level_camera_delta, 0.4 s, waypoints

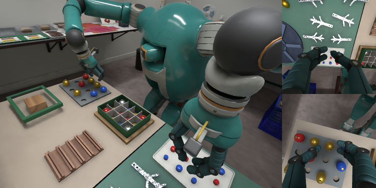R -206 396 694, 17 91 37, 91 0 -42, 41, tips 0 -29 145, 12 28 146, -12 28 146. L 126 270 165, 0 100 0, -74 0 67, 7, tips 0 13 146, 12 -12 147, -12 -12 146. Base. Camera 478, 6 58 82, 100 -10 0

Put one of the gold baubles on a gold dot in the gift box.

R500546498505499498501t500500500i500500500m500501500 L500500500500500500499t500500500i500500500m500500500 B500500500
